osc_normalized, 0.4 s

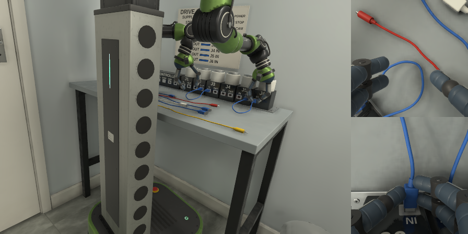R 416 -230 870, 2 11 -99, -32 94 10, 8, tips 0 -12 144, 12 12 146, -12 14 147. L 224 12 901, 22 -26 -94, -73 60 -33, 46, tips 0 32 145, 12 -31 147, -12 -31 147. Base. Camera -485 -664 1062, 65 69 -32, 74 -66 8

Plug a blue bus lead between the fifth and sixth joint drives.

[0.044, 0.010, 0.003, 0.000, 0.000, 0.000, 1.00, 0.000, 0.000, 0.000, 0.000, 0.000, 0.000, 0.000, 0.000, 0.000, 0.000, 0.000, 0.000, 0.000, 0.000, 0.000, 0.27, 0.000, 0.000, 0.000, 0.000, 0.000, 0.000, 0.000, 0.000, 0.000, 0.000, 0.000, 0.000]
